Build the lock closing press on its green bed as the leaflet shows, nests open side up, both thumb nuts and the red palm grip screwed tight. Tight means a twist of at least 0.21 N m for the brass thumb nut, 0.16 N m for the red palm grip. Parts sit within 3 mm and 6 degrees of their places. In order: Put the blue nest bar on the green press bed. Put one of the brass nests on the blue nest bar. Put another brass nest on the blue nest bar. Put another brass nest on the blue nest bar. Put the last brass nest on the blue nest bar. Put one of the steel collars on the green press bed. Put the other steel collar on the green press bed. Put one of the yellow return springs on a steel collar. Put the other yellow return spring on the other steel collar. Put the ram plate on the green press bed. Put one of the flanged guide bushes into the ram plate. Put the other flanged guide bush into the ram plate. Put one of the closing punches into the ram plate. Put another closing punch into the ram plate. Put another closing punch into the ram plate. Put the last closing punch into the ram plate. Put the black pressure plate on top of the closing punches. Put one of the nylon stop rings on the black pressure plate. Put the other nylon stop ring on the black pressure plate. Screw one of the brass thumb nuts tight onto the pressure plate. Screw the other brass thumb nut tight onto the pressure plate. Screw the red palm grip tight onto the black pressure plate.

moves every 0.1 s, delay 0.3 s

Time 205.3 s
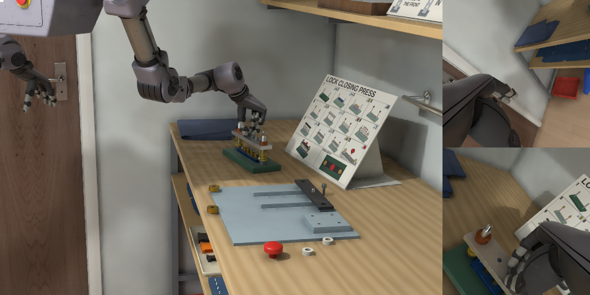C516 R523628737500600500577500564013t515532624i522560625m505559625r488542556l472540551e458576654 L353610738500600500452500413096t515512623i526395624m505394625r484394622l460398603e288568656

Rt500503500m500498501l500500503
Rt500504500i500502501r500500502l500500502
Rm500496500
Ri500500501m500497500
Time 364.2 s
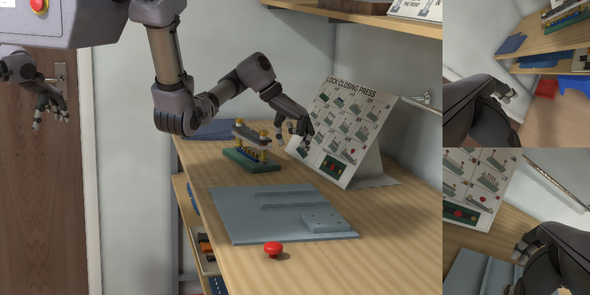C516 R548614650500600501599500487042t515518624i523576625m505576625r489540566l473538559e476582589 L377610682500600500452500412096t515512623i526395624m505394625r484394622l460398603e312568599

R490509450500491500500
R491509450500491500500
R491509450499491500500
R491509449499492501500
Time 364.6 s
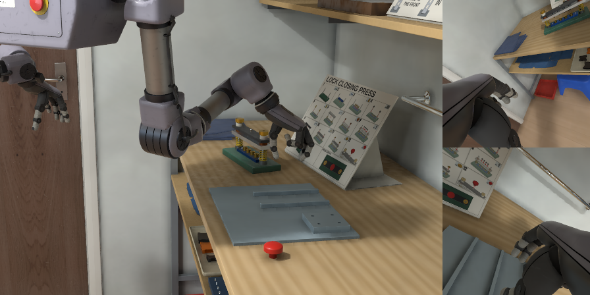C516 R544617630500600501600500499050t515514624i523579625m505580625r489540566l473538560e471589570 L377610682500600500452500412096t515512623i526395624m505394625r484394622l460398603e312568599

R490510449500492501500
R491511450500491500500
R491511449500491500500
R491511450500492500500
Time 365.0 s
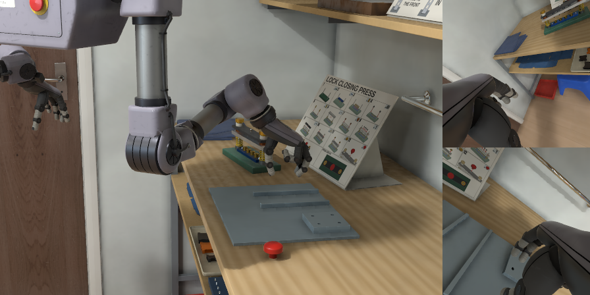C516 R539621608500600500599500512050t515514624i523579625m505580625r489540566l473538559e467590544 L377610682500600500452500412096t515512623i526395624m505394625r484394622l460398603e312568599

R491512449500492500500
R490514449500491501500
R491514451500491501500
R491517451500492500500
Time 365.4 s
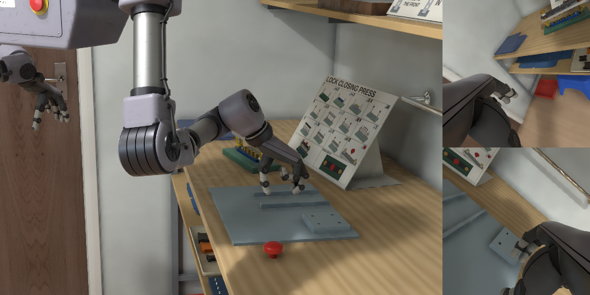C516 R535626587501600500597499525050t515514624i523579625m505580625r489540566l473538560e469581513 L377610682500600500452500412096t515512623i526395624m505394625r484394622l460398603e312568599

R491519453500492500500
R493519464501494500500
R496518477501496500500
R497512489
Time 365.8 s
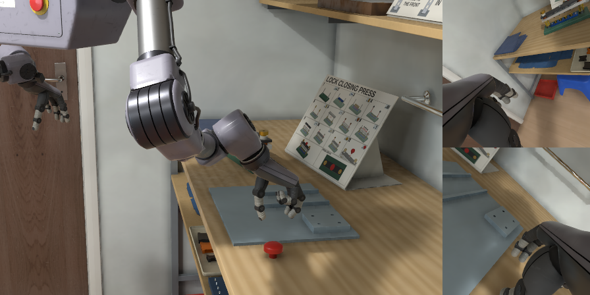C516 R531633566500600500593500537050t515514624i523579625m505580625r489540566l473538559e476560487 L377610682500600500452500412096t515512623i526395624m505394625r484394622l460398603e312568599

hold
hold
R501500500
R501501500
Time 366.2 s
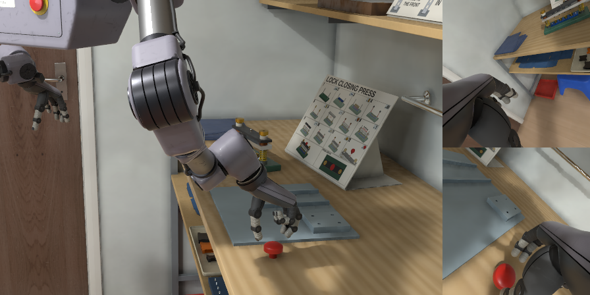C516 R529639557500600501591500542050t515514624i523579625m505580625r489540566l473538559e478551481 L377610682500600500452500412096t515512623i526395624m505394625r484394622l460398603e312568599

R501506501
R502511502499500500500
R501514502
R501514501t500503500i500499500m500498500
R500512500t500506500i500495500m500495500
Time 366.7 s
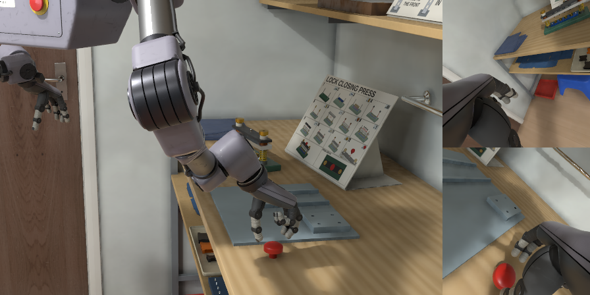C516 R529640557500600501591500542050t515514624i523579625m505580625r489540566l473538560e478551481 L377610682500600500452500412096t515512623i526395624m505394625r484394622l460398603e312568599

R500509499m500495500
R500505500t500504500i500495500m500495500
Rt500504500i500496500m500495500
R500500500i500496500m500495500
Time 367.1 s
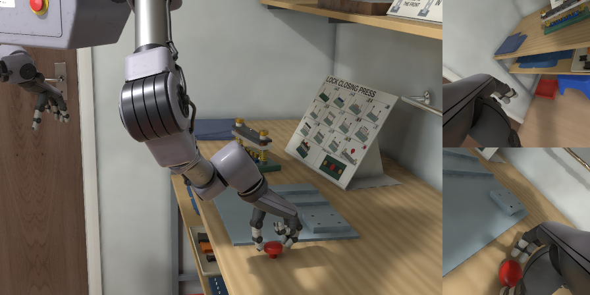C516 R529646558500600500591500542046t515517624i523578625m505578625r489540566l473538559e474557485 L377610682500600500452500412096t515512623i526395624m505394625r484394622l460398603e312569599

Rt500499500i500496500m500498500
Ri500496500m500500499
Rt501506499i500499500m500497499
Rt501515497i500497499m500493498r500500497l500500497
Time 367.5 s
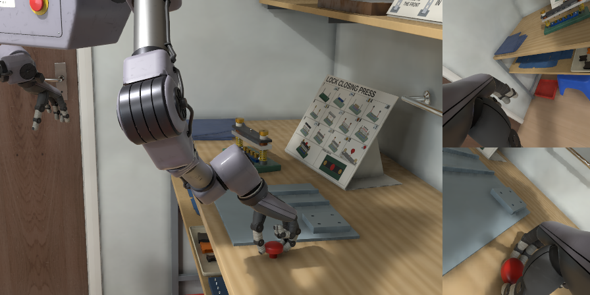C516 R529647558500600500591500542037t515520624i523573625m505573626r489540566l473538560e473558485 L377610682500600500452500412096t515512623i526395624m505394625r484394622l460398603e312568599

hold
R500498500t501512498i500496499r500500497
R500491500t501512498i500495499m500493498r500500497l500500498
R500483500l500500498
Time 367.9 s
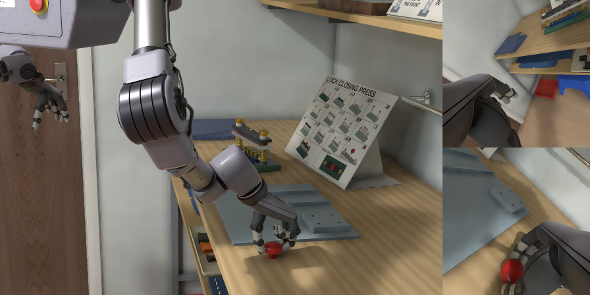C516 R529647558500600500591500542035t515521624i523571625m505571625r489540565l473538559e473557485 L377610682500600500452500412096t515512623i526395624m505394625r484394622l460398603e312568599

R501478500i500494499m500492498r500500497l500500498
R500479500t501513498r500501497l500500498
R500487500l500501498
Rt501514497r500501497l500501498
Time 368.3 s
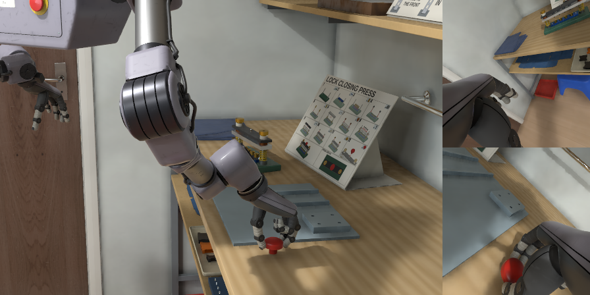C516 R529643558500600500591500542034t515522624i523572625m505571625r489540561l473538556e475555483 L377610682500600500452500412096t515512623i526395624m505394625r484394622l460398603e312568599

Rr500501498l500501498
Rm500492497l500501498
Rt501515497i500494499m500491497r500501499 B501500501
Rr500501499l500501499 B508503507
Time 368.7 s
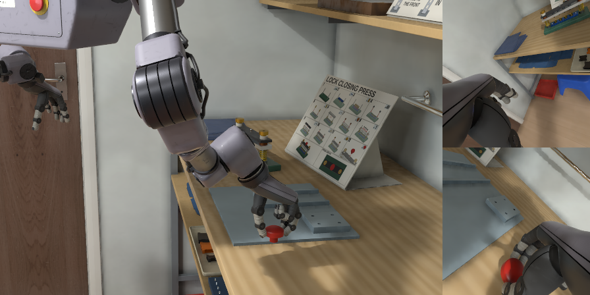C516 R529637558500600500591500542034t515522624i523571625m505571625r488541558l473539553e480550481 L377610682500600500452500412096t515512623i526395624m505394625r484394622l460398603e312568599

Ri500493499 B520508519
Rt501516497 B533513532
Rt501516496 B544518542
Rm500491497 B552522549
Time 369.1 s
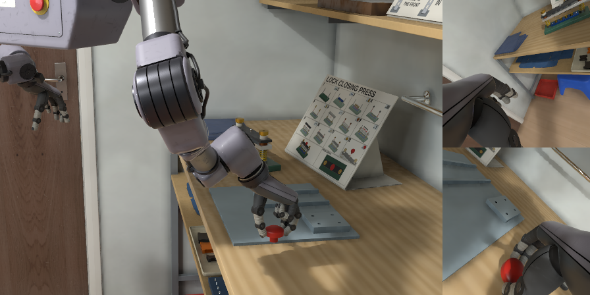C516 R530637559500600500591500542034t515522624i523571625m505571625r488542556l472540551e481550482 L377610682500600500453500412096t515512623i526395624m505394625r484394622l460398603e312568599

Rt501517496 B556523552
R499500502 B554523551
B549521547
B540517539
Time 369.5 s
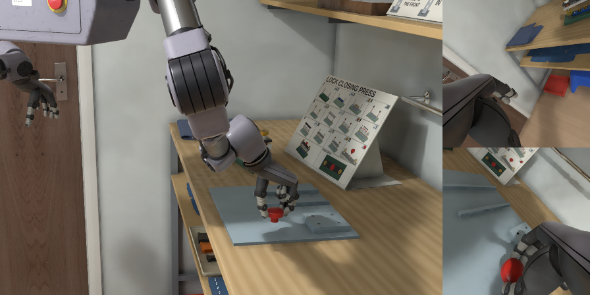C516 R532637591500600500585500552034t515522624i523571625m505571625r488543556l472540551e492550509 L366610696500600500463500407096t515512623i526395624m505394625r484394622l460398603e311568606

B529511528
B515506515
hold
hold
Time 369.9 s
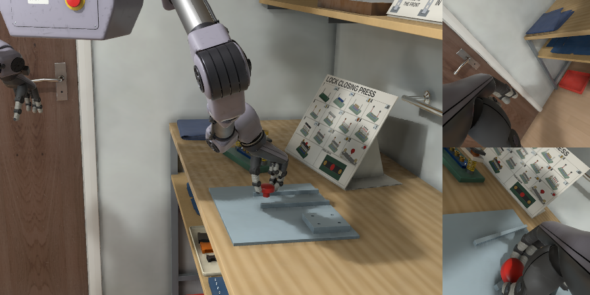C516 R530637628500600500578500563034t515522624i523571625m505571625r488543556l472540551e501550544 L352610710500600500475500403096t515512623i526395624m505394625r484394622l460398603e309568614

hold
hold
hold
hold
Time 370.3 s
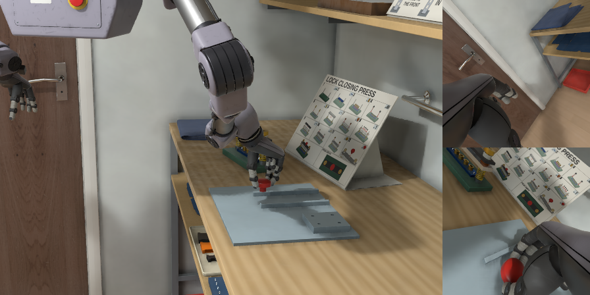C516 R528638638500600500575500566034t515522624i523571625m505571625r488543556l472540551e503550550 L347610713500600500479500402096t515512623i526395624m505394625r484394622l460398603e308568615

R499495509500493500500
R499491520500486500500
R500488526500483500500
R499488527500482500500
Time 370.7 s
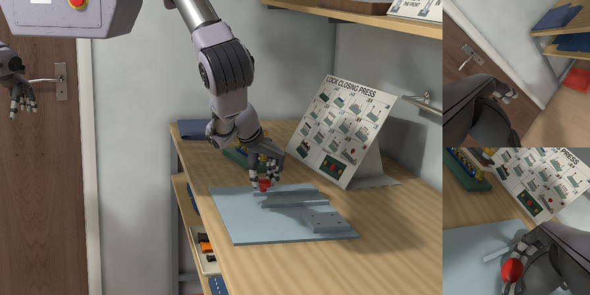C516 R528637638500600500575500566034t515522624i523571625m505571625r488543556l472540551e503550550 L347610713500600500479500402096t515512623i526395624m505394625r484394622l460398603e309568615

R498488527500481500500
R498487528500481501500
R499487528500481500500
R499488528500481500500
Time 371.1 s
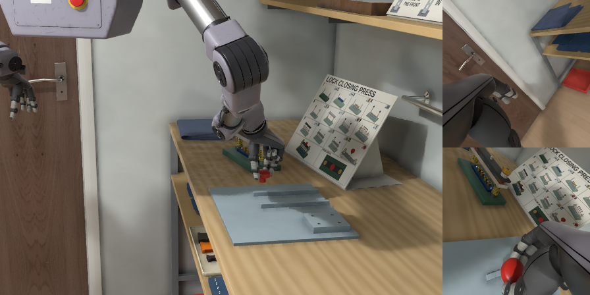C516 R528633647500600500558500581034t515522624i523571625m505571625r488543556l472540551e511549554 L347610714500600500479500402096t515512623i526395624m505394625r484394622l460398603e309568615

R498489527500481500500
R498488528500481500500
R498488528500481501500
R498489528500480501500
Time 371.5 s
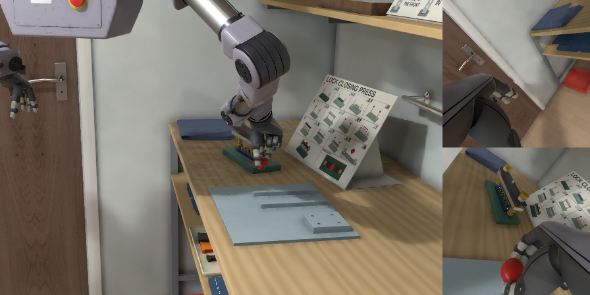C516 R528628659500600500533500594034t515522624i523571625m505571625r488543556l472540551e522547561 L347610714500600500479500402096t515512623i526395624m505394625r484394622l460398603e309568615

R499490527500481500500
R499490528500481500500
R499490527500481500500
R499489527500481500500
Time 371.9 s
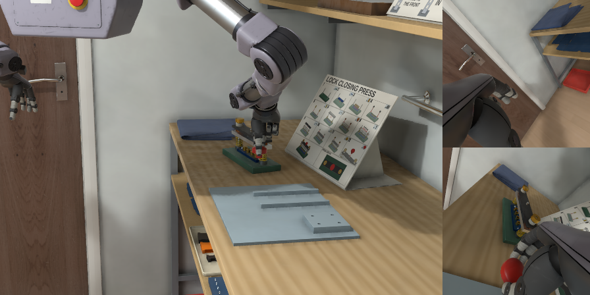C516 R527623671500600500505500600034t515522624i523571625m505571625r488543556l472540551e531546570 L347610714500600500479500402096t515512623i526395624m505394625r484394622l460398603e309569615

R499490527500481500500
R498490528500480501500
R498491527500481501500
R498491528500481500500
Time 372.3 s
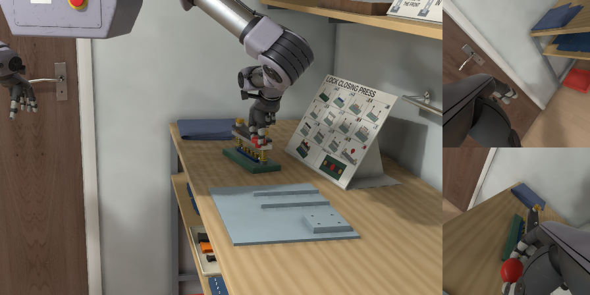C516 R527619682501600500477500597034t515522624i523571625m505571625r488543556l472540551e535549580 L347610714500600500479500402096t515512623i526395624m505394625r484394622l460398603e309569615

R498491528500481500500
R498492527500481500500
R499492528500480500500
R498493527500481500500
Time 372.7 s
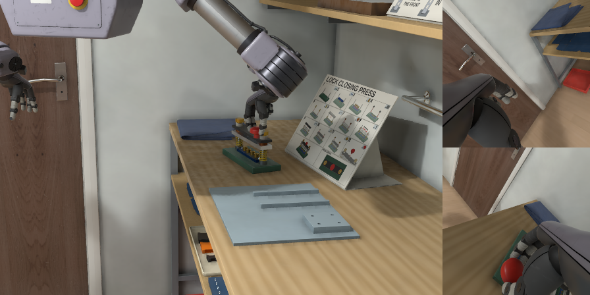C516 R526615694500600500450500587034t515522624i523571625m505571625r488543556l472540551e533560594 L347610713500600500479500402096t515512623i526395624m505394625r484394622l460398603e309569615

R498493528500481500500
R498495528500481500500
R499495528499481500500
R499496528499481500500
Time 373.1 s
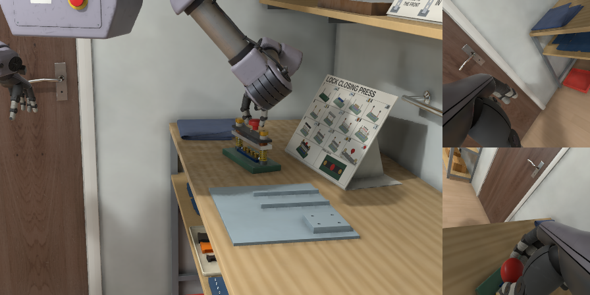C516 R526612706500600500428500569034t515522624i523571625m505571625r488543556l472540551e527570613 L347610714500600500479500402096t515512623i526395624m505394625r484394622l460398603e309569615

R499498528500481500500
R498500527500481499500
R498504528500481499500
R498508527500482500500
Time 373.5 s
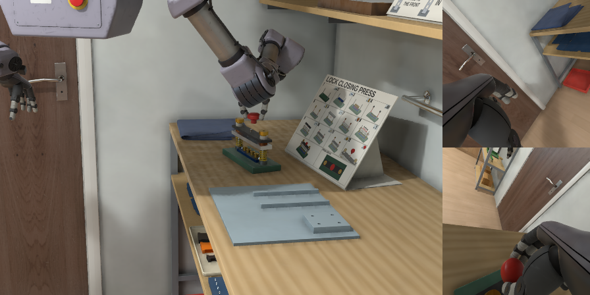C516 R525610718500600500411500546034t515522624i523571625m505571625r488543556l472540551e519572636 L347610714500600500479500402096t515512623i526395624m505394625r484394622l460398603e309569615

R499515520500485500500
R499521515500489499500
R499515507
R500506502500499499500
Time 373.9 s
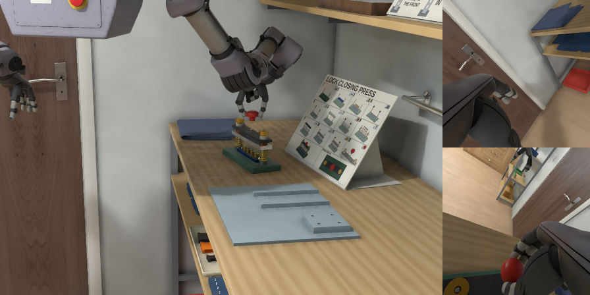C516 R525611730499600500402499520034t515522624i523571625m505571625r488543556l472540551e512567658 L347610714500600500479500402096t515512623i526395624m505394625r484394622l460398603e309569615

hold
hold
hold
R500502500
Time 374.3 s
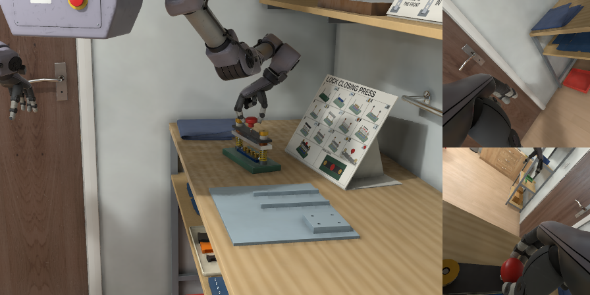C516 R525617734500600500400500510034t515522624i523571625m505571625r488543556l472540551e508562667 L347610714500600500479500402096t515512623i526395624m505394625r484394622l460398603e309569615

R500503499500500499500
R500504499
R500505500
R500506500
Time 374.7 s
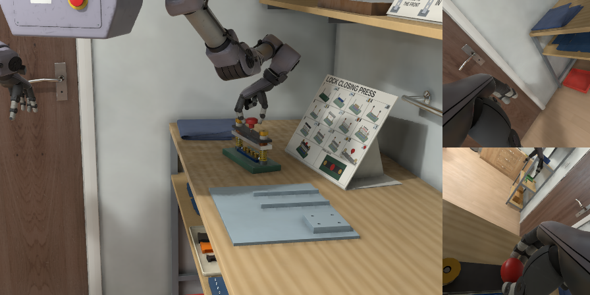C516 R525618734500600500400500510034t515522624i523571625m505571625r488543556l472540551e508562667 L347610713500600500479500402096t515512623i526395624m505394625r484394622l460398603e309568615

R501505500
R501503500
hold
R500500500t500516497m500490497
